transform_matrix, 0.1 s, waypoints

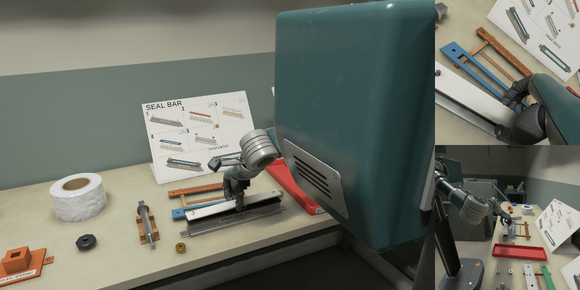R 462 43 62, -1 2 -100, 100 5 -1, 29, tips 15 25 124, 24 68 125, 7 68 125, -10 42 56, -22 42 51. Camera -214 289 526, 89 -27 -37, -31 -95 -5
matrix: -0.045 0.999 -0.008 0.462 0.999 0.046 0.021 0.043 0.022 -0.007 -1.000 0.062; gripper: 0.029; thumb: 0.015 0.025 0.124; index: 0.024 0.068 0.125; middle: 0.007 0.068 0.125; ring: -0.010 0.042 0.056; little: -0.022 0.042 0.051

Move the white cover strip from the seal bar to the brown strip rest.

matrix: -0.038 0.999 -0.009 0.463 0.999 0.038 0.019 0.042 0.019 -0.008 -1.000 0.066; gripper: 0.015; thumb: 0.017 0.046 0.117; index: 0.023 0.057 0.122; middle: 0.006 0.058 0.121; little: -0.021 0.041 0.052
